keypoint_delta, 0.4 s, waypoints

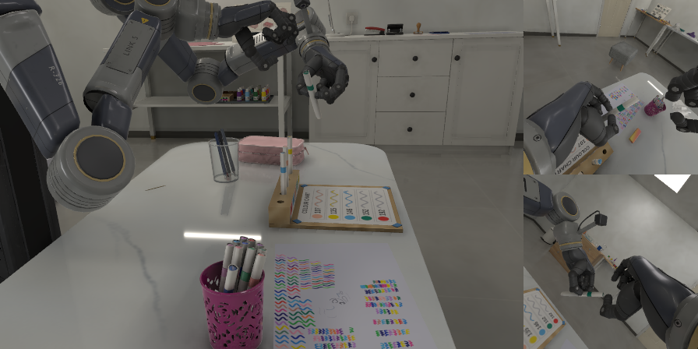R 44 58 827, 68 73 7, 69 -67 27, 17, tips 17 23 107, 17 68 108, 6 44 74, -10 40 66, -21 39 60. L 92 144 850, -49 61 -63, -84 -12 53, 1, tips 18 -34 106, 19 -55 109, 7 -45 64, -10 -43 57, -22 -42 52. Base. Camera 404, -1 33 95, 100 3 0

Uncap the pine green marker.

R486529533538460447524463452t500503499i500497499m500499500r500500499l500500499 L499498501506502498498501503t500496498i501506497m500501500r500500500l501500499
